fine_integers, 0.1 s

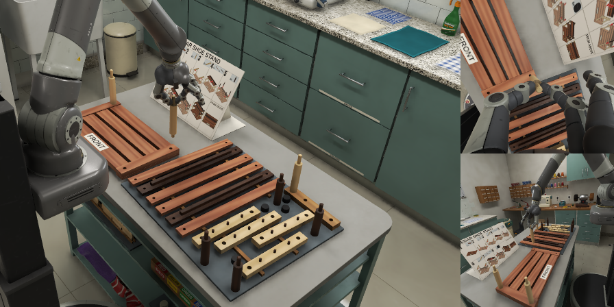R 584 213 247, 22 22 -95, 90 -42 11, 5, tips 0 -15 175, 30 96 176, 0 14 177, -30 94 176. Base. Camera -329 -988 1131, 57 57 -59, 74 -67 8
58378,21339,24686,-25466,-16502,-4775,522,0,-1456,17521,3034,9596,17566,0,1395,17723,-3034,9400,17588,0,0,0

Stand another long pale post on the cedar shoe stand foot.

58152,21920,21810,-25405,-16571,-4788,0,0,691,16442,3034,9561,17582,0,-1989,15929,-3034,9408,17580,4,0,4
